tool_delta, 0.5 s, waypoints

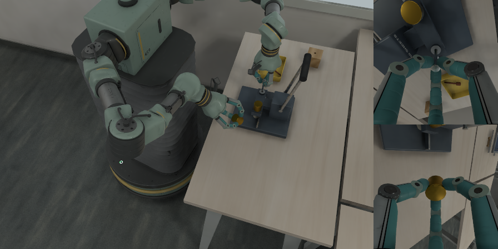R 121 1018 733, 69 73 0, 52 -50 -69, 24, tips 0 -20 146, 17 10 146, -18 10 146. L 242 1021 903, 0 100 0, -96 0 29, 8, tips 0 11 146, 10 -6 146, -11 -6 146. Base. Camera 1163, -4 82 57, 100 5 0

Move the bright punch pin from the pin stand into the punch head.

R500500500500500500485t500522488i472484480m529485481 L499500510500500500492t500486492i481510488m517513488 B500500500
